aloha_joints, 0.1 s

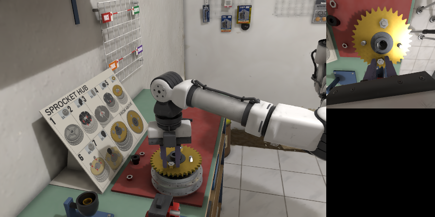R joints -101 89 82 98 -90 -98 -122, 557 416 109, 0 0 -100, -82 -58 0, 24. Torso joints 640. Base. Camera 193 902 558, 56 -71 -42, -80 -60 -5
[-1.767, 1.559, 1.427, 1.711, -1.576, -1.718, -2.132, 0.22, 0.640, 0.000, 0.000, 0.000]

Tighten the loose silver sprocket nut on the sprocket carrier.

[-1.770, 1.557, 1.428, 1.713, -1.577, -1.714, -2.532, 0.07, 0.641, 0.000, 0.000, 0.000]
